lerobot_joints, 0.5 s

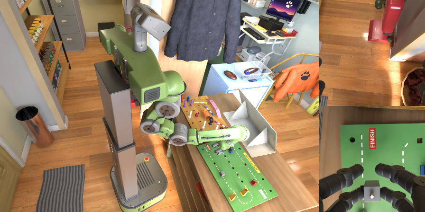R joints 36 -27 78 61 122 163 85, 395 -349 121, 4 26 -96, 99 -14 1, 14, tips 18 -18 145, 18 12 145, -18 17 147, -18 -17 147. L joints 84 -13 85 68 128 140 -147, 138 678 314, 8 49 -87, 99 -17 0, 126, tips 18 74 147, 18 -74 147, -18 -74 147, -18 74 147. Torso joints 744. Base. Camera -280 -704 1093, 38 61 -70, 88 -47 6
{"right_j1.pos": 35.7, "right_j2.pos": -27.0, "right_j3.pos": 78.1, "right_j4.pos": 60.7, "right_j5.pos": 122.0, "right_j6.pos": 163.4, "right_j7.pos": 85.2, "right_grip.pos": 11, "right_thumb_x.pos": 18.4, "right_thumb_y.pos": -17.9, "right_thumb_z.pos": 145.0, "right_index_x.pos": 18.4, "right_index_y.pos": 12.3, "right_index_z.pos": 144.9, "right_middle_x.pos": -18.4, "right_middle_y.pos": 17.0, "right_middle_z.pos": 146.6, "right_ring_x.pos": -18.4, "right_ring_y.pos": -17.4, "right_ring_z.pos": 146.5, "left_j1.pos": 84.2, "left_j2.pos": -13.5, "left_j3.pos": 84.6, "left_j4.pos": 67.8, "left_j5.pos": 127.8, "left_j6.pos": 140.5, "left_j7.pos": -147.2, "left_grip.pos": 100, "left_thumb_x.pos": 18.4, "left_thumb_y.pos": 74.0, "left_thumb_z.pos": 146.6, "left_index_x.pos": 18.4, "left_index_y.pos": -74.1, "left_index_z.pos": 146.5, "left_middle_x.pos": -18.4, "left_middle_y.pos": -74.1, "left_middle_z.pos": 146.5, "left_ring_x.pos": -18.4, "left_ring_y.pos": 74.1, "left_ring_z.pos": 146.5, "t1.pos": 744.2, "forward.pos": 0.0, "left.pos": 0.0, "turn_left.pos": 0.0}

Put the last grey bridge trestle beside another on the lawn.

{"right_j1.pos": 40.2, "right_j2.pos": -25.1, "right_j3.pos": 65.4, "right_j4.pos": 68.2, "right_j5.pos": 127.6, "right_j6.pos": 155.6, "right_j7.pos": 87.1, "right_grip.pos": 0, "right_thumb_x.pos": 18.4, "right_thumb_y.pos": -2.1, "right_thumb_z.pos": 138.3, "right_index_x.pos": 18.4, "right_index_y.pos": -8.0, "right_index_z.pos": 134.2, "right_middle_x.pos": -18.4, "right_middle_y.pos": -10.8, "right_middle_z.pos": 132.2, "right_ring_x.pos": -18.4, "right_ring_y.pos": 10.7, "right_ring_z.pos": 132.2, "left_j1.pos": 84.3, "left_j2.pos": -13.4, "left_j3.pos": 84.5, "left_j4.pos": 67.8, "left_j5.pos": 127.9, "left_j6.pos": 140.4, "left_j7.pos": -147.2, "left_grip.pos": 100, "left_thumb_x.pos": 18.4, "left_thumb_y.pos": 74.0, "left_thumb_z.pos": 146.6, "left_index_x.pos": 18.4, "left_index_y.pos": -74.1, "left_index_z.pos": 146.5, "left_middle_x.pos": -18.4, "left_middle_y.pos": -74.1, "left_middle_z.pos": 146.5, "left_ring_x.pos": -18.4, "left_ring_y.pos": 74.1, "left_ring_z.pos": 146.5, "t1.pos": 744.3, "forward.pos": 0.0, "left.pos": 0.0, "turn_left.pos": 0.0}
